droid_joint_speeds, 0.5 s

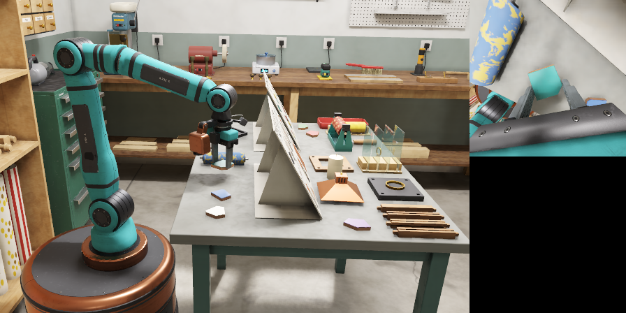R joints 36 -13 119 0 74 118, 428 -268 58, 0 0 -100, 44 -90 0, 56. Base. Camera 1 -1573 600, 32 88 -36, 94 -34 2

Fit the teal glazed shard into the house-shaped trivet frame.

[-0.31, -0.16, -0.11, 0.01, 0.27, -1.32, 0.61, 0.000, 0.000, 0.000]
